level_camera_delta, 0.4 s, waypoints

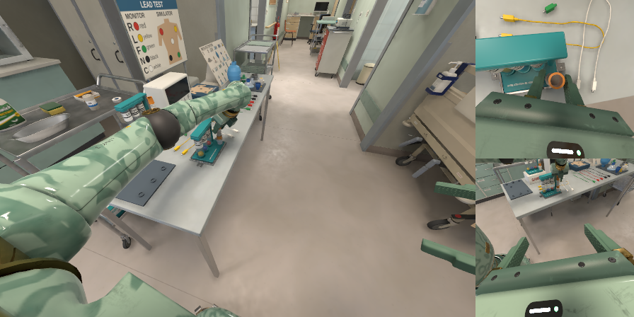R 318 239 115, -61 44 66, 66 -17 73, 110. L -86 398 597, -42 85 31, 60 0 80, 36. Base. Camera 495, 0 70 71, 100 0 0

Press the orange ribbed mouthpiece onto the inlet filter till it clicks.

R500500500 L539468469499500499520 B500500500
